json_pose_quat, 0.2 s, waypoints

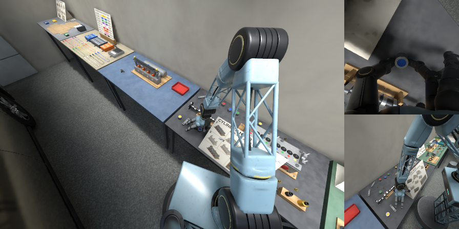R 552 184 26, 1 0 -100, -22 98 0, 28, tips 0 -27 175, 30 111 168, 0 24 177, -30 110 168. Base. Camera 8 229 938, 54 20 -82, 35 -94 0
{"arm": {"position": [0.552, 0.184, 0.026], "rotation": [0.003, -0.110, 0.994, -0.001], "gripper": 0.028, "thumb": [0.000, -0.027, 0.175], "index": [0.030, 0.111, 0.168], "middle": [0.000, 0.024, 0.177], "ring": [-0.030, 0.110, 0.168]}, "base": [0.000, 0.000, 0.000]}

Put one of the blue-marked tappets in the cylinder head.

{"arm": {"position": [0.552, 0.184, 0.076], "rotation": [0.003, -0.106, 0.994, -0.001], "gripper": 0.014, "thumb": [0.000, -0.019, 0.172], "index": [0.030, 0.098, 0.176], "middle": [0.000, 0.012, 0.173], "ring": [-0.030, 0.096, 0.175]}}
